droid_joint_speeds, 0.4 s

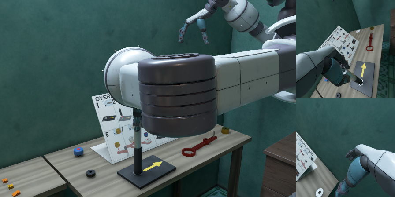R joints 81 72 -25 124 -106 96 -140, 592 -383 468, 0 0 -100, 100 0 0, 119, tips 21 -14 152, 34 130 154, 9 130 155. L joints 119 77 -104 127 97 -47 -18, 542 247 225, -1 0 -100, -45 89 1, 20, tips 21 -35 153, 34 -74 155, 9 -75 155. Torso joints 476. Camera 33 1043 627, 48 -82 -31, -86 -51 1

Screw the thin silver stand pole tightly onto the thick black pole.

[0.00, 0.00, 0.00, 0.00, 0.00, 0.00, 0.00, 0.00, 0.000, 0.000, 0.000, 0.000, 0.000, 0.000, 0.000, 0.000, 0.000, -0.07, -0.29, 0.10, -0.41, 0.91, -0.63, -1.77, 0.99, 0.005, -0.049, -0.012, -0.005, 0.023, -0.007, -0.003, 0.014, -0.007, -0.002]
